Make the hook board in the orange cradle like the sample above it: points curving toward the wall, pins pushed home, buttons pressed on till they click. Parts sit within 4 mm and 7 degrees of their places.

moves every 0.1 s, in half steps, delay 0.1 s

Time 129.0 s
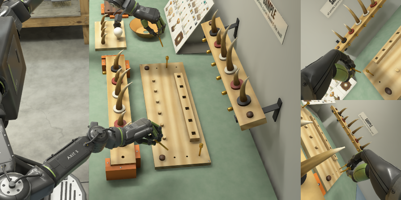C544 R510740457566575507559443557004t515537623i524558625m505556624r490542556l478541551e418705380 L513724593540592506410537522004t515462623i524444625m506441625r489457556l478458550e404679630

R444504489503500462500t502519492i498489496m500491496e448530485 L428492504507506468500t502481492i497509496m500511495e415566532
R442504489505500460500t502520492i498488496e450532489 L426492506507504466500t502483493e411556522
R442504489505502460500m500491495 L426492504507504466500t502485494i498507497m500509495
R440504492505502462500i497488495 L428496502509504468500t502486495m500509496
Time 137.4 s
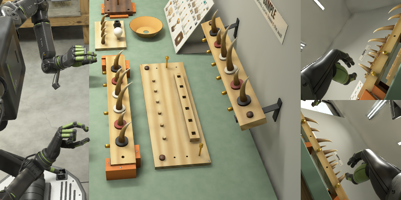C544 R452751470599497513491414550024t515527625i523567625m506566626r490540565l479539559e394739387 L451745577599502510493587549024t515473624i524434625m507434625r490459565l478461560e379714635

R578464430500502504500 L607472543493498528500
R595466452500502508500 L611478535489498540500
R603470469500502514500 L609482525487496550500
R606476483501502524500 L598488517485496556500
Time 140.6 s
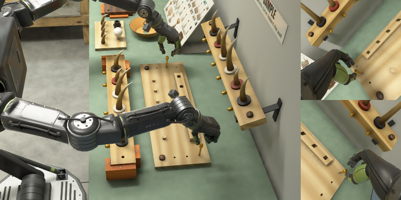C544 R553746463500600499593500537024t515528625i523567625m506566626r490540566l478539560e460697428 L528745590500600502401500515024t515473624i524434625m507434625r490460566l478461560e431681609

hold
L496498500
R494496500 L494496498
R492496500 L494496498
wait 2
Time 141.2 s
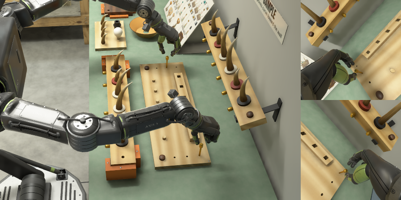C544 R553746463500600499593500537024t515528625i523567625m506566626r490540566l478539560e459697427 L528745590500600502401500515024t515473624i524434625m507434625r490460566l478461560e431681610

hold
R494506498502500500500 L494508500
R490516498 L490518500498500500500
R490520498 L490522500
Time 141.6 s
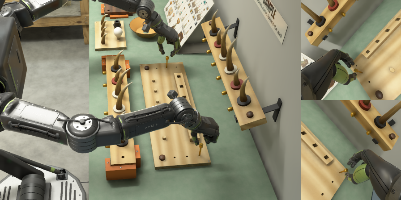C544 R552747463500600500593500537024t515528625i523567625m506566626r490540566l478539560e459697427 L527747590500600501401500515024t515473624i524434625m507434625r490460566l478461560e431682610

R494518498 L494520500
L496512500
R498502498
hold
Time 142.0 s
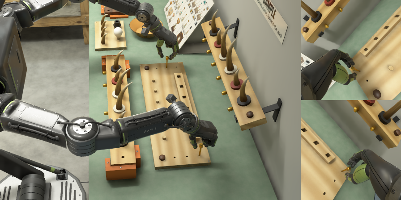C544 R552751463500600500593500537024t515528625i523567625m506566626r490540566l478539560e459699426 L527750591500600501401500515024t515473624i524434625m507434625r490460566l478461560e431684611

R496498500
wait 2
Rt500506500i500490501m500494500 L498498500t500490500i500510500m500504500
L498500500
R496500500t500506500i500494500m500494500 L498500498t500496500i500505500m500505500
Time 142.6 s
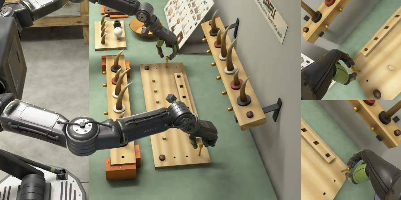C544 R552751463500600500593500537021t515529625i524565626m506565626r490540566l478539560e459699426 L527750591500600501401500515020t515471624i524436625m507435625r490460566l478461560e431684611

Rt500505500i500497500m500495500 L498500498t500497500i500503500m500505500
R498500498t501508497i499495498m500496498r500500499l500500499 Li500501500m500505500
R498500498t502516494i498490497m499492496r500500497l501500497 L496500498t500495498i499503499m500502499
R496502500t501514495i499492497m499493496 L496502498t502481492i498508496m499508495r500500498l501500498
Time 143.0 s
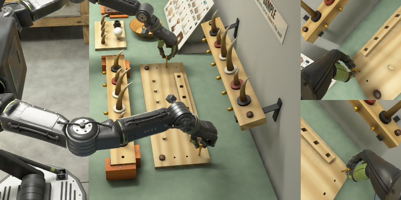C544 R552751463500600500593500537008t515535625i523557626m506559626r490540566l478539559e459700426 L527751591500600501401500515008t515465624i524443625m507440626r490460566l478461560e431684610

Rt501512496r500500497l501501497 Lt503471486i497513494m499513493r500500497
Rt501512496r500500497l501501497 L498500500t502478490i498510496m499512494r500500497l501499497
Lt501482493i498508498r500500497
Rr500500497l500500498 Lt501481492i499507497r500500497l501500498
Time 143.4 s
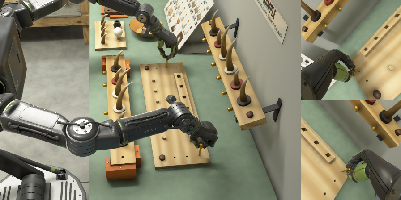C544 R552752463500600500593500537004t515537624i524554625m505558625r491540562l479540555e459700426 L527751591500600501401500515002t516461623i523447623m506440625r490460563l479461558e431684610

R498496498 L496496498t501482493m500512495r500500497l500500498
R498484500t501511496r499500497l500500498 L496484500t501483493i499506497r500500497l500500498
R494466500500500498500 L494466500502500496500t501484494i499505499l500500498
R478450497502500488500 L478450499504502486500t500485494i499504499r500499497l500499498
